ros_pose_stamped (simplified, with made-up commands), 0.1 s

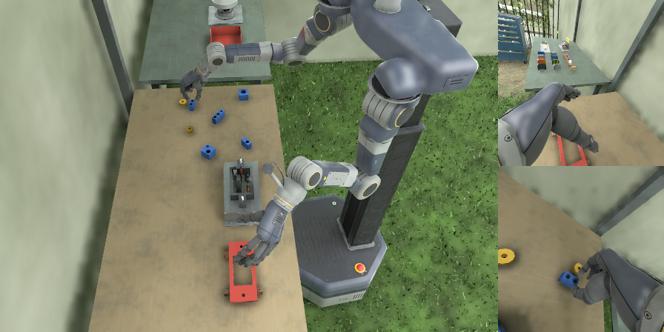R 556 -393 47, -1 0 -100, 93 -36 -1, 13, tips 15 27 124, 15 66 126, 6 43 74, -10 40 66, -21 39 60. L 499 380 222, 74 -12 -66, -19 -98 -3, 96, tips 15 12 123, 21 -106 124, 4 -106 125, -13 -107 122, -28 -104 102. Base. Camera 572 900 1154, -12 -62 -77, -98 20 -1
right_pose: {position: {x: 0.5565, y: -0.3930, z: 0.0469}, orientation: {x: -0.824, y: -0.567, z: 0.003, w: 0.001}}
right_gripper: {position: 0.0125}
right_thumb: {thumb_x: 0.0152, thumb_y: 0.0271, thumb_z: 0.1243}
right_index: {index_x: 0.0152, index_y: 0.0658, index_z: 0.1256}
right_middle: {middle_x: 0.0062, middle_y: 0.0435, middle_z: 0.0745}
right_ring: {ring_x: -0.0101, ring_y: 0.0402, ring_z: 0.0660}
right_little: {little_x: -0.0215, little_y: 0.0393, little_z: 0.0595}
left_pose: {position: {x: 0.4992, y: 0.3804, z: 0.2224}, orientation: {x: 0.907, y: -0.094, z: 0.410, w: 0.026}}
left_gripper: {position: 0.0960}
left_thumb: {thumb_x: 0.0150, thumb_y: 0.0120, thumb_z: 0.1231}
left_index: {index_x: 0.0211, index_y: -0.1057, index_z: 0.1242}
left_middle: {middle_x: 0.0040, middle_y: -0.1062, middle_z: 0.1253}
left_ring: {ring_x: -0.0125, ring_y: -0.1069, ring_z: 0.1215}
left_little: {little_x: -0.0281, little_y: -0.1044, little_z: 0.1022}
base: {forward: 0.0000, left: 0.0000, turn_left: 0.000}

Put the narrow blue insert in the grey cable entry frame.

right_pose: {position: {x: 0.5568, y: -0.3932, z: 0.0338}, orientation: {x: -0.824, y: -0.567, z: 0.003, w: 0.001}}
right_gripper: {position: 0.0063}
right_thumb: {thumb_x: 0.0152, thumb_y: 0.0312, thumb_z: 0.1243}
right_index: {index_x: 0.0157, index_y: 0.0597, index_z: 0.1257}
right_middle: {middle_x: 0.0060, middle_y: 0.0436, middle_z: 0.0739}
right_ring: {ring_x: -0.0102, ring_y: 0.0402, ring_z: 0.0653}
right_little: {little_x: -0.0211, little_y: 0.0393, little_z: 0.0588}
left_pose: {position: {x: 0.4994, y: 0.3804, z: 0.2222}, orientation: {x: 0.907, y: -0.094, z: 0.410, w: 0.026}}
base: {forward: -0.0002, left: 0.0000, turn_left: 0.000}
